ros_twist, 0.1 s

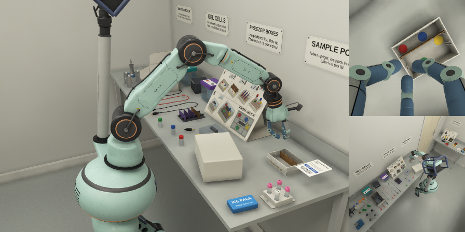R 599 -171 131, 28 -9 -95, -86 -47 -21, 18, tips 0 -17 147, 14 9 147, -14 9 147. Base. Camera -263 -1127 813, 33 84 -43, 93 -38 -4

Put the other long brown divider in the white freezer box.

twist: {linear: {x: -0.032, y: 0.157, z: 0.009}, angular: {x: -0.14, y: -0.09, z: 0.69}}
gripper: {position: 0.018}
thumb: {thumb_x: 0.000, thumb_y: 0.000, thumb_z: 0.000}
index: {index_x: 0.000, index_y: 0.000, index_z: 0.000}
middle: {middle_x: 0.000, middle_y: 0.000, middle_z: 0.000}
cmd_vel: {linear: {x: 0.000, y: 0.000}, angular: {z: 0.00}}
